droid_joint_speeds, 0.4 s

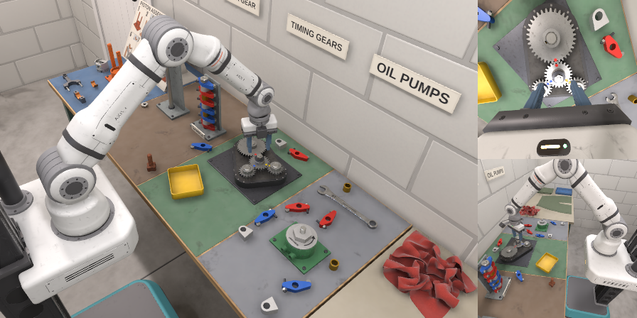R joints 1 44 93 0 41 114, 656 -7 121, 4 0 -100, 91 -42 4, 53. Torso joints 558. Base. Camera 0 -792 1009, 43 59 -68, 81 -58 1

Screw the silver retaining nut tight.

[0.00, -0.54, 0.65, 0.00, -0.54, -0.84, 0.35, 0.000, 0.000, 0.000, 0.000]
